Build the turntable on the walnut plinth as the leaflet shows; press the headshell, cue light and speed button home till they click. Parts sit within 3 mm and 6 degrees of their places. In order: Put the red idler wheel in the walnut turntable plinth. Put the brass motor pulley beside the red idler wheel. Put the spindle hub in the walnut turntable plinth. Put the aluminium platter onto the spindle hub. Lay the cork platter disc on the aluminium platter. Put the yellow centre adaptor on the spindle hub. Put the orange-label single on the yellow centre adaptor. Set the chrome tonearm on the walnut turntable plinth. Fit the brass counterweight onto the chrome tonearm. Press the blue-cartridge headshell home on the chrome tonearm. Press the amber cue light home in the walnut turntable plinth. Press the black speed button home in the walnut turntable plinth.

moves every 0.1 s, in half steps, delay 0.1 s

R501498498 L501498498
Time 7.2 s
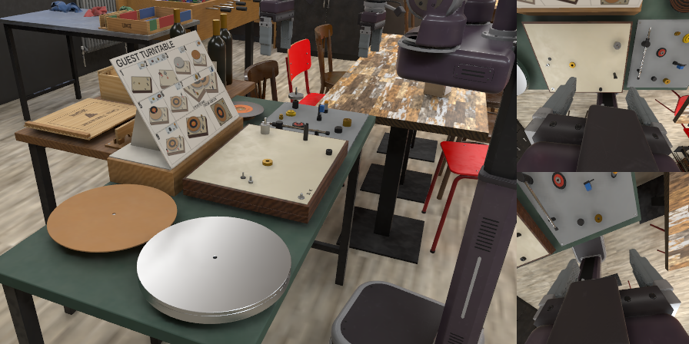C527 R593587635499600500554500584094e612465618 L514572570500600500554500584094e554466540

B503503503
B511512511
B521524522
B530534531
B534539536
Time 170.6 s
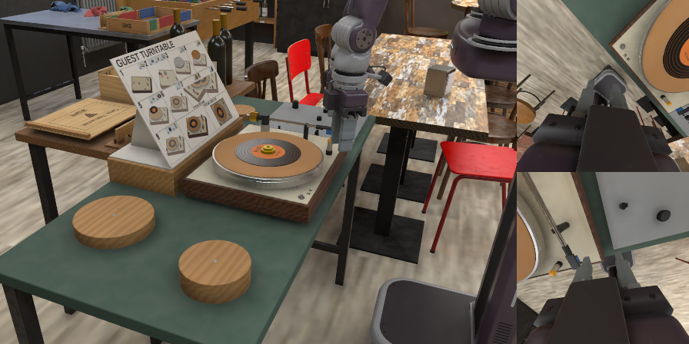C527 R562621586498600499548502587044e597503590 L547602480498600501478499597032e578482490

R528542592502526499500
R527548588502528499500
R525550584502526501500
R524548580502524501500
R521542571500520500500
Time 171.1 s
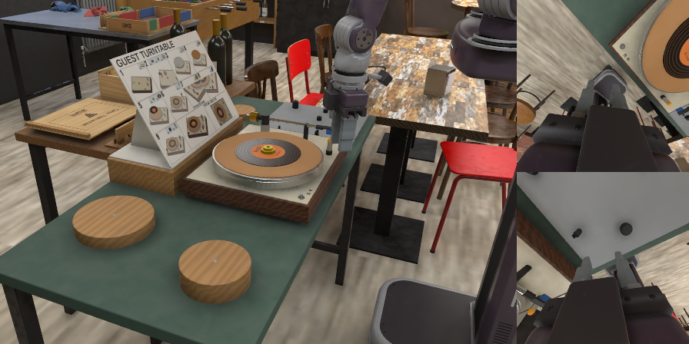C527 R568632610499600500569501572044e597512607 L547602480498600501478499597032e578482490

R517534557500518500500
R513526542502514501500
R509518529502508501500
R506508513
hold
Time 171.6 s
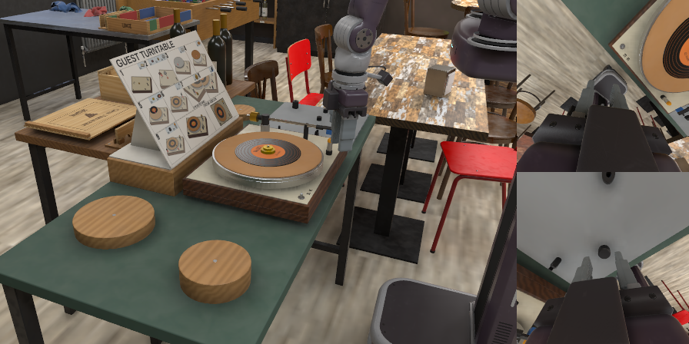C527 R572641624499600500579501562044e598520618 L547602480498600501478499597032e578482490

hold
R502498501
hold
hold
hold
R502514499
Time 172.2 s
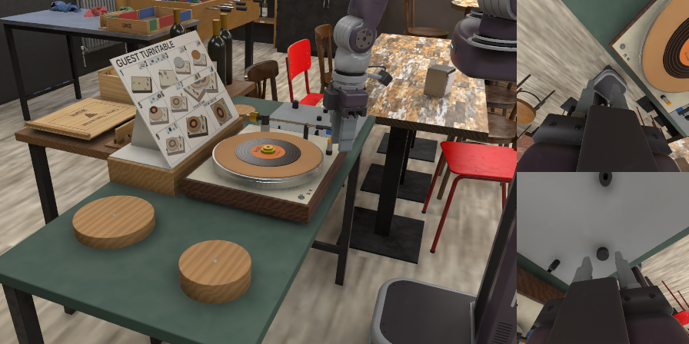C527 R572642624499600500579501562044e598520617 L547602480498600501478499597032e578482490

R502530499
R502536501
R502532501
R502518501
hold
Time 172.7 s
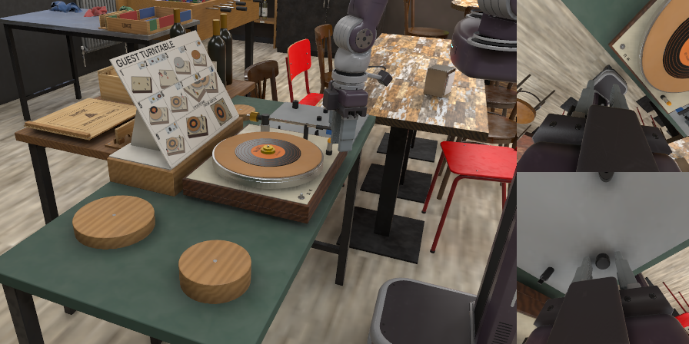C527 R572649624499600500579501562044e597527618 L547602480498600501478499597032e578482490

hold
hold
hold
R502500501500500500460
R502500501500500500460
R502498499501500502460
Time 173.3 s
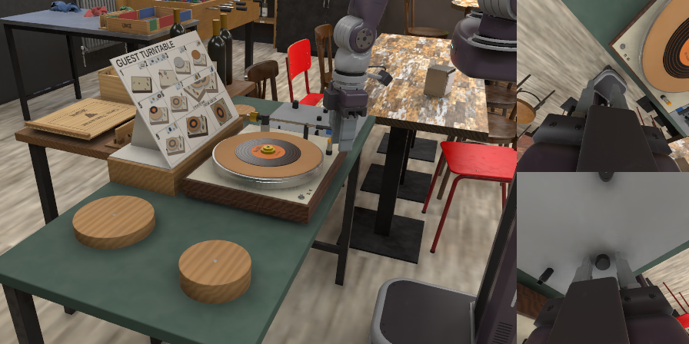C527 R572650624499600500579501562044e597528618 L547602480498600501478499597032e578482490

R502498499501500502490
R502498501500500500490
R502498501500500500490
hold
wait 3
R502476491
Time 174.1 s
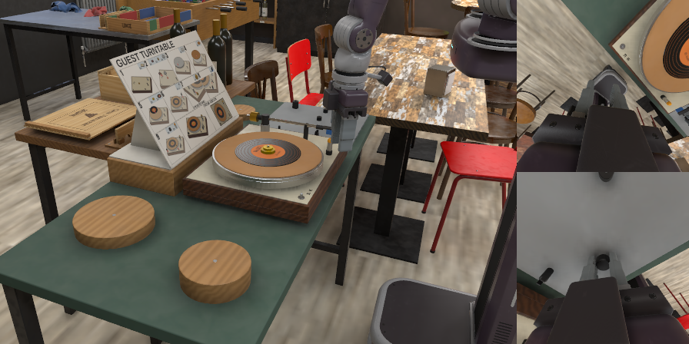C527 R572650624498600501579501562025e597528617 L547602480498600501478499597032e578482490

R501452475
R502444443499498498500
R502446416
R502448403
R501448399498498501500
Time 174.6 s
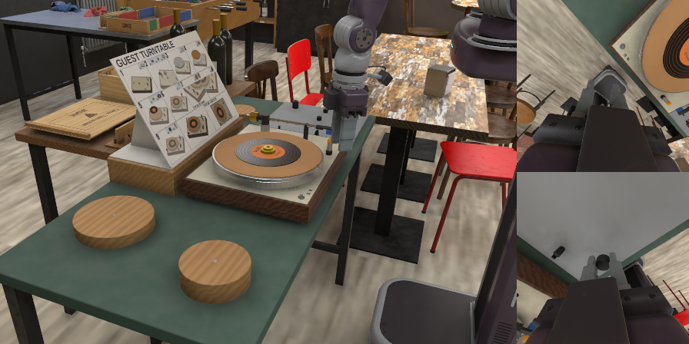C527 R572638610498600501578501562025e597514605 L547602480498600501478499597032e578482490

R501448399498496501500
R501448399498496499500
R502450401
R501450399498498499500
R500462398
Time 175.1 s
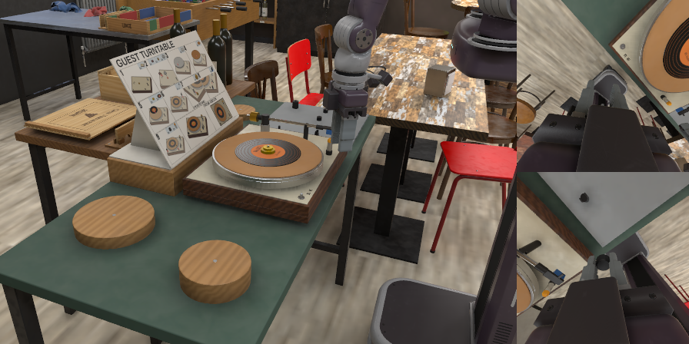C527 R572624583498600501577501564025e600502585 L547602480499600501478499597032e578482490

R501476393498498501500
R501492391498496501500
R501504391
R499508387498498501500
R502510389498496501500
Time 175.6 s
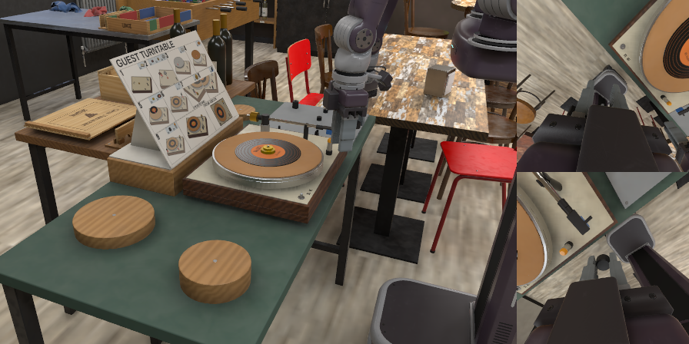C527 R572620556499600500575501566025e603502570 L547602480498600501478499597032e578482490

R501508391
R500508396498498501500
R501506408498498501500
R502506424
R501504441
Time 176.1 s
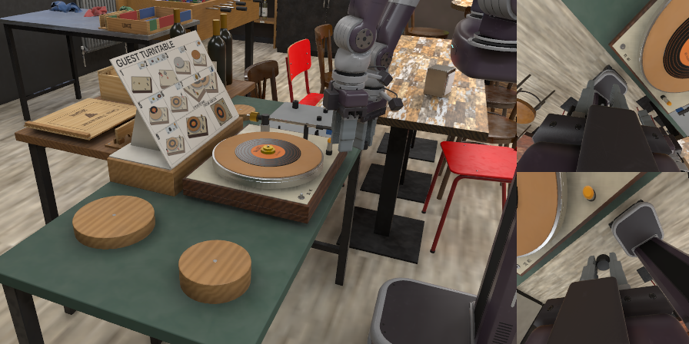C527 R572623528499600501574500568025e607512554 L547602480498600501478499597032e578482490

R501502460498498501500
R502500480
hold
hold
hold
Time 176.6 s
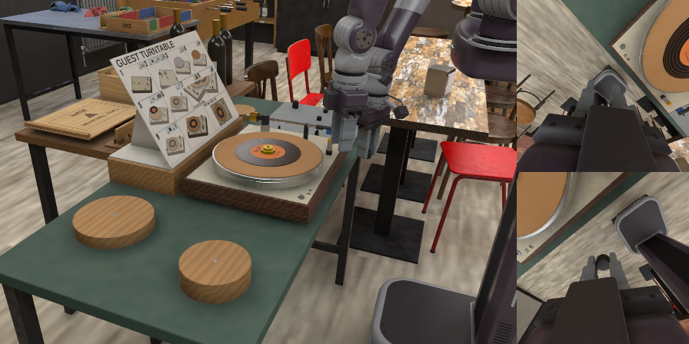C527 R572624519499600500573501568025e609516549 L547602480498600501478499597032e578482490

hold
hold
B504506500
B511517500
R498500499 B518529500
B524538500
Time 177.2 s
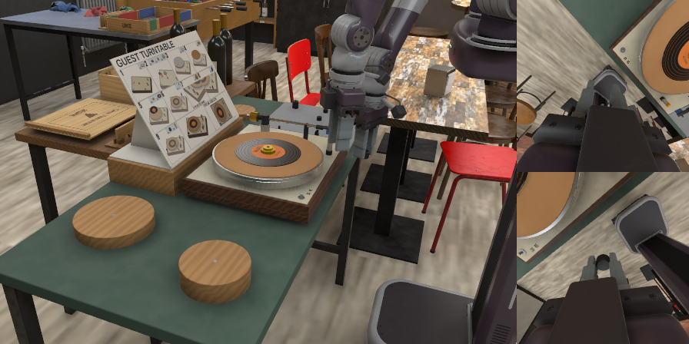C527 R566623515498600499573502568025e602516544 L542601476498600500478499597032e572482485

B529545501
B532550501
B532550500
B530548500
B527543501
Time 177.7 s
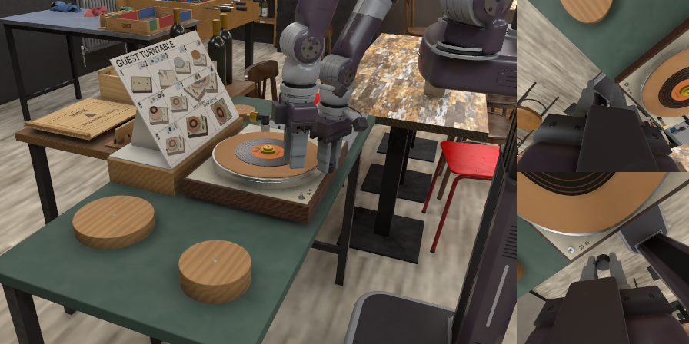C527 R542624497499600500573501569025e583516530 L517602458499600501477499597032e552482471

B522536500
B516525500
B509513500
hold
hold
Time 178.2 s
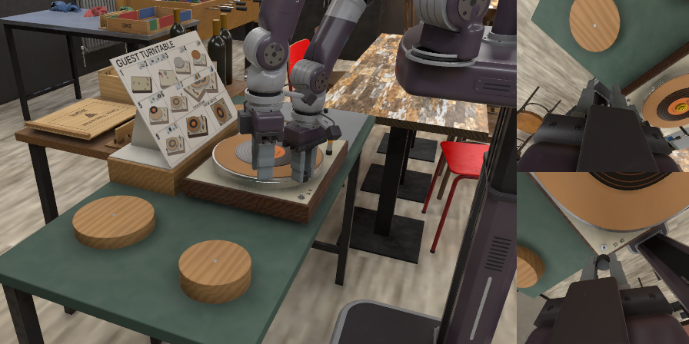C527 R529624487499600500573501569025e567515518 L504602448499600501477499597032e537482459

hold
hold
hold
hold
hold
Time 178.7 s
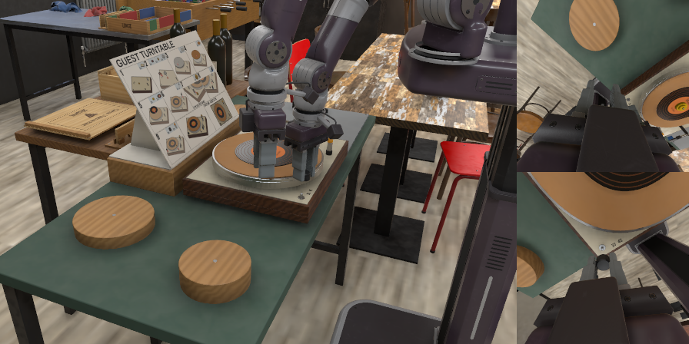C527 R529624487499600500573501569025e567516518 L505602449499600501477499597032e536482459

hold
hold
R502500501
R499512502
R497522505
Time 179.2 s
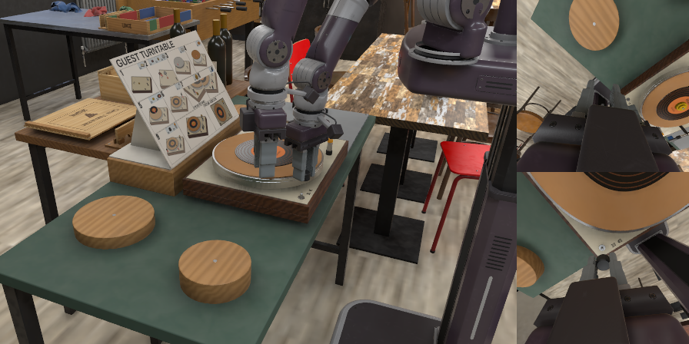C527 R529624488499600500573501569025e567516518 L505601449498600501477499597032e537482459

R497524505
R500522506
R501514504
hold
hold
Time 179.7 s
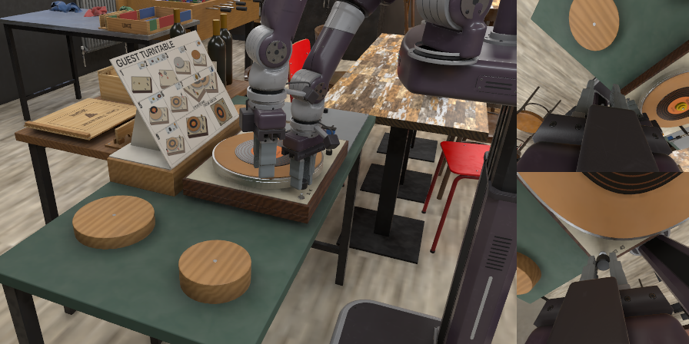C527 R528630489499600500573501569025e566522519 L505602449498600501477499597032e537482459

hold
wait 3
R504508499
R505516496
R506518498
R504516501
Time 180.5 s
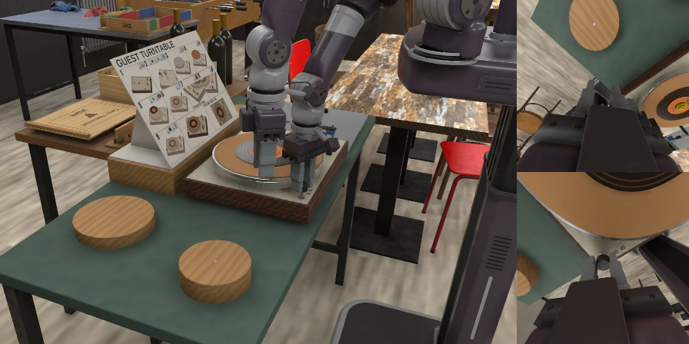C527 R529632488499600500573501569025e566524518 L505602449498600501477499597032e537482459

hold
R502502501
hold
hold
hold
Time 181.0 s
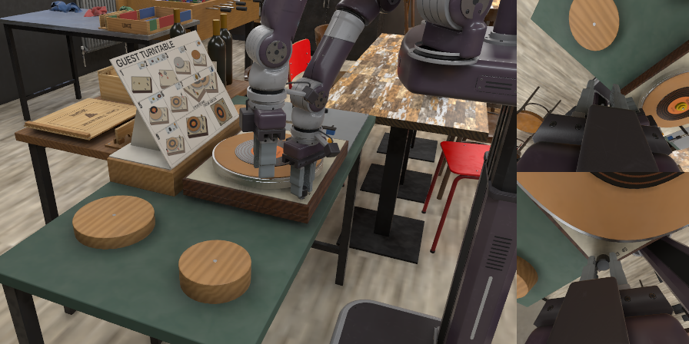C527 R529634488499600500573501569025e566526518 L505602449498600501477499597032e537482459

hold
R502504501
R502512501
R502516501
R502514501
hold
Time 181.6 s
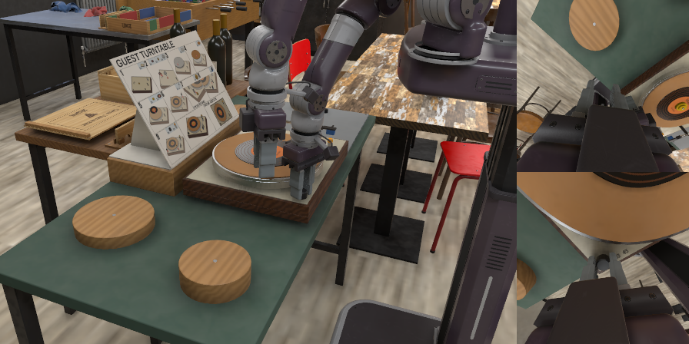C527 R529636488499600500573501569025e566528518 L505602449498600501477499597032e537482459

hold
hold
R504504501
R504494501
hold
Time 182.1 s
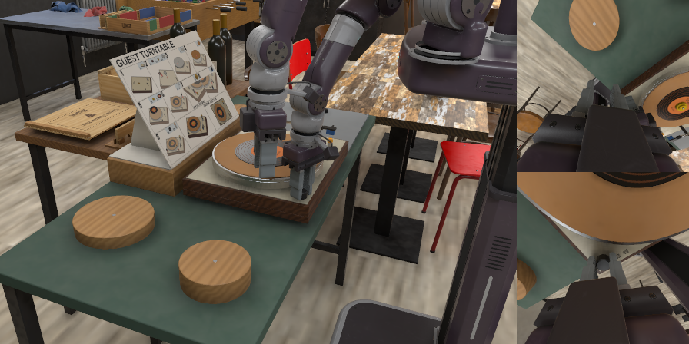C527 R529636488499600500573501569025e566528518 L505602449498600501477499597032e536483459

R504492501
hold
hold
hold
R504492501500500500513
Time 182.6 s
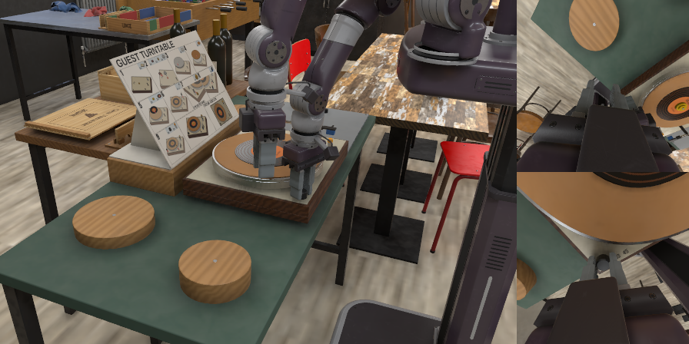C527 R529636488499600500573501569025e566528518 L505602449499600501477499597032e537482459

hold
hold
hold
R501500502
hold
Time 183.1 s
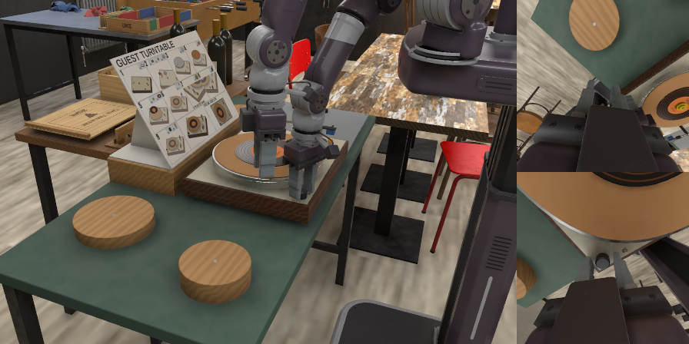C527 R529635488499600500573501569038e566527518 L505602449498600501477499597032e537482459

hold
hold
R502476501
R502454501
R506432500
R511416501
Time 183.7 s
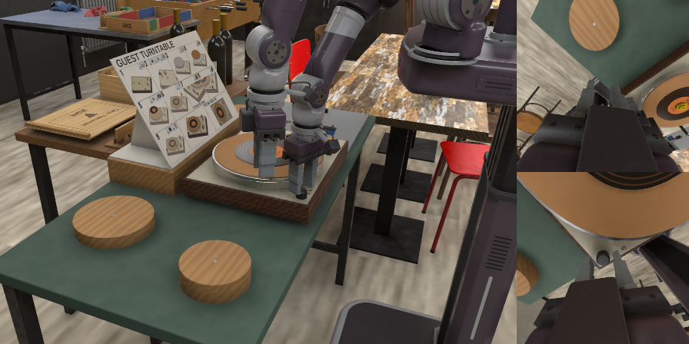C527 R529631488499600499573501569038e566523518 L505602449498600501477499597032e537482459

R520414504
R526418505
R526432505
R522444504
R518458503
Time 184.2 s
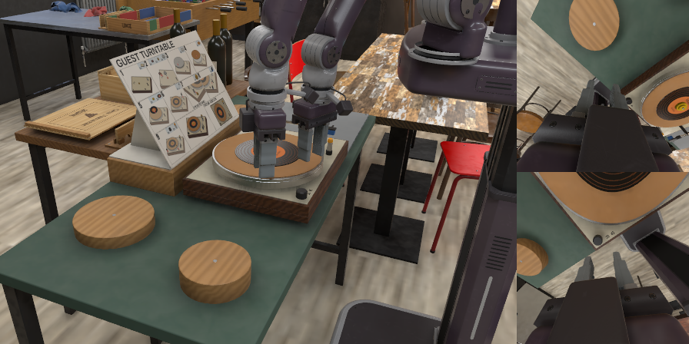C527 R534610489498600499573502569038e570502520 L505602449499600501477499597032e537482459

R513470502
R507484502
hold
R502498501
hold
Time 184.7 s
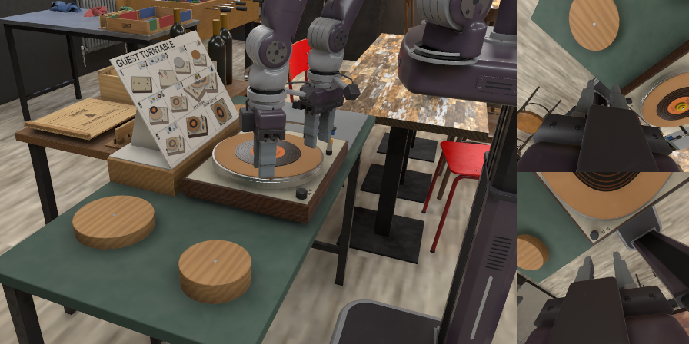C527 R536603489499600500573501569038e573496521 L505602449498600501477499597032e537482459

hold
hold
hold
hold
hold
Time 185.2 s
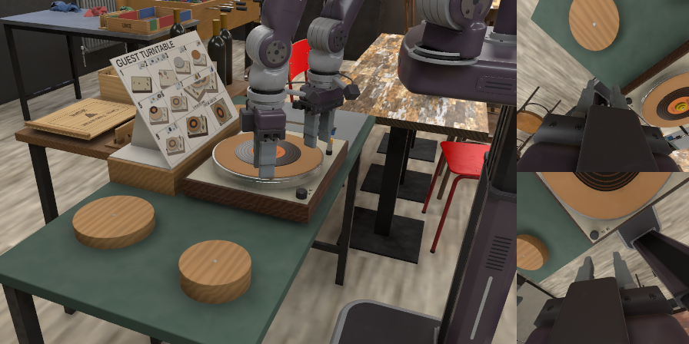C527 R536603489499600500573501569038e573496521 L505602449498600501477499597032e537482459

hold
hold
hold
hold
hold
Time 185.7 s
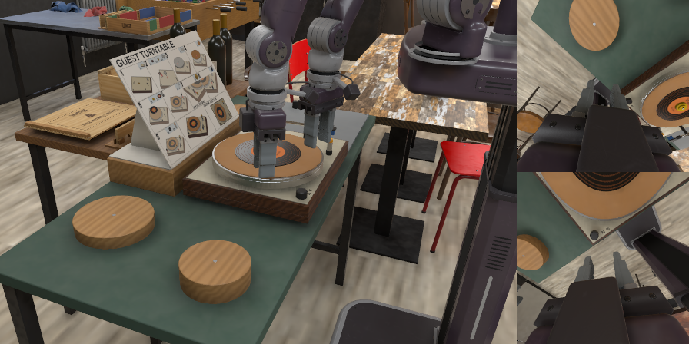C527 R536603489499600500573501569038e573496521 L505602449498600501477499597032e537482459

done
